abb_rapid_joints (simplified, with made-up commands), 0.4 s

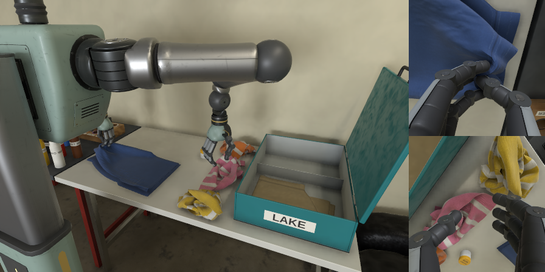R joints 96 70 -113 120 -74 -8 1, 406 -362 175, 0 -1 -100, -74 67 -1, 45, tips 0 -32 145, 23 31 147, 0 31 147, -23 31 147. L joints 79 52 -106 97 -65 -10 41, 489 311 77, 1 0 -100, 4 100 0, 0, tips 0 7 142, 23 8 142, 0 -10 149, -23 10 141. Torso joints 830. Base. Camera -393 -661 648, 83 38 -41, 41 -91 -1
T_ROB_R: MoveAbsJ [96.1,70.4,-113.2,120.4,-74.0,-7.6,1.0], v10, fine, tool0;
T_ROB_R: g_MoveTo 44.8;
T_ROB_R: Set_thumb [0.0,-31.8,145.2];
T_ROB_R: Set_index [23.0,30.8,147.0];
T_ROB_R: Set_middle [0.0,30.7,146.6];
T_ROB_R: Set_ring [-23.0,30.6,146.7];
T_ROB_L: MoveAbsJ [78.6,51.8,-106.4,96.8,-65.1,-10.4,41.3], v10, fine, tool0;
T_ROB_L: g_MoveTo 0.2;
T_ROB_L: Set_thumb [0.0,7.5,142.5];
T_ROB_L: Set_index [23.0,8.0,141.7];
T_ROB_L: Set_middle [0.0,-10.4,148.9];
T_ROB_L: Set_ring [-23.0,10.1,141.2];
Set_torso [829.7];
Set_base [0.0,0.0,0.0];

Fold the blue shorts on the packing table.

T_ROB_R: MoveAbsJ [96.1,70.3,-113.1,120.3,-74.1,-7.5,1.1], v10, fine, tool0;
T_ROB_R: g_MoveTo 45.4;
T_ROB_R: Set_thumb [0.0,-31.7,145.3];
T_ROB_R: Set_index [23.0,30.1,146.6];
T_ROB_R: Set_middle [0.0,30.8,147.2];
T_ROB_R: Set_ring [-23.0,30.6,147.2];
T_ROB_L: MoveAbsJ [74.5,51.9,-109.4,89.9,-56.1,-7.3,34.3], v150, fine, tool0;
T_ROB_L: g_MoveTo 0.0;
T_ROB_L: Set_thumb [0.0,-7.6,133.3];
T_ROB_L: Set_index [23.0,9.1,141.0];
T_ROB_L: Set_middle [0.0,10.3,139.9];
T_ROB_L: Set_ring [-23.0,10.8,141.2];
Set_base [0.1,0.0,0.0];
